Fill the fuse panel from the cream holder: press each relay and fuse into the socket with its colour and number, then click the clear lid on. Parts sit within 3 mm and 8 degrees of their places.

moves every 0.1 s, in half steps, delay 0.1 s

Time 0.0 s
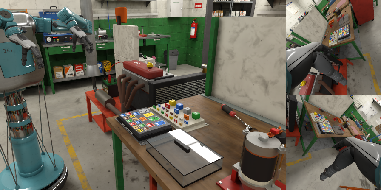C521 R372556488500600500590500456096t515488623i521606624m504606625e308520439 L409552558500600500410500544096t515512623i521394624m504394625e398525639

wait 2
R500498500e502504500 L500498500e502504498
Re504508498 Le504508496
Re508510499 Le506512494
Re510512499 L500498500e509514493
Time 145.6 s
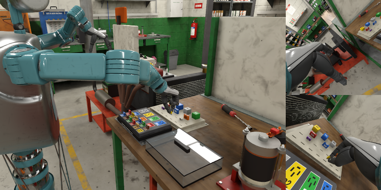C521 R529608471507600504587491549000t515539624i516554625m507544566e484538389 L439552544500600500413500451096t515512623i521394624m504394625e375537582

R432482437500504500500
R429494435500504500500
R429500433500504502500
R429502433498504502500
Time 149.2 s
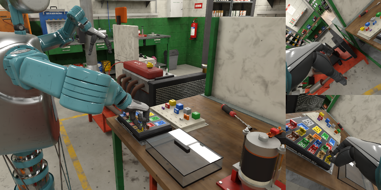C521 R495611438508600504591491541000t514542622i516557626m507545563e467542356 L439552544500600500413500451096t515512623i521394624m504394625e375537582

R502500500t501498500i500501500
R502498500t501494500i500505499m500500502
R500490500t501492501i499505499
R502470502500498500500i499504499m500499507
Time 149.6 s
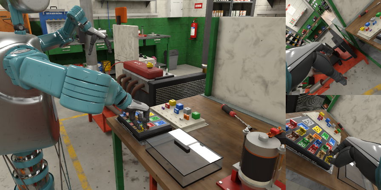C521 R495611438508600504591491541000t514539623i516559626m507545563e467541356 L439552544500600500413500451096t515512623i521394624m504394625e375537582

R509452511i499501500m500497506
R530450532500496500500m499499507
R548458554t500500501m499500505
R561474569500496500500i500499500
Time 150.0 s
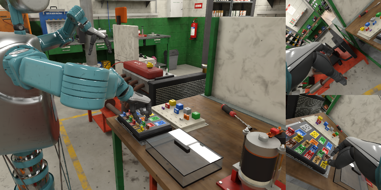C521 R498602441508600504590491543006t515532624i515563625m507543570e468539357 L439552544500600500413500451096t515512623i521394624m504394625e375537582

R567490575500496500500e547478574
R567498575500496500500t501500500m500500501e542482577
R567500573e536488579
R567500575500496498500e530492576
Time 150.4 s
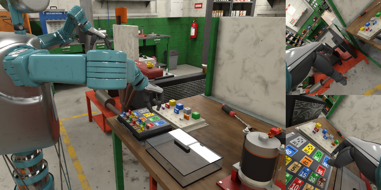C521 R511599457507600504589492545006t515532624i515562625m506543573e478534373 L439552544500600500413500451096t515512623i521394624m504394625e375537582

R567500575
R567502573500496498500
R567506573
R563522569502498500500
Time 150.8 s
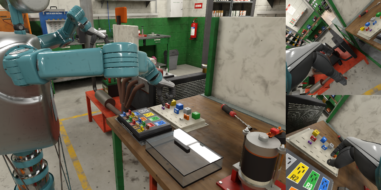C521 R524599471507600504588492547006t515532624i515562625m506543574e484533390 L439552544500600500413500451096t515512623i521394624m504394625e375537582

R558538562502498500500
R539554541500498498500
R521562520
R508554505
